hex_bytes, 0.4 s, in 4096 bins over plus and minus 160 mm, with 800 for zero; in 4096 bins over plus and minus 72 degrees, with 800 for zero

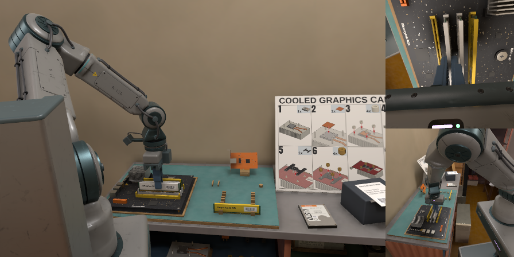R -133 481 920, 0 100 0, 18 0 98, 5. Base. Camera 547, -2 31 95, 100 6 0

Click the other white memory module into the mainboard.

8008007F8800800800FFF800800800
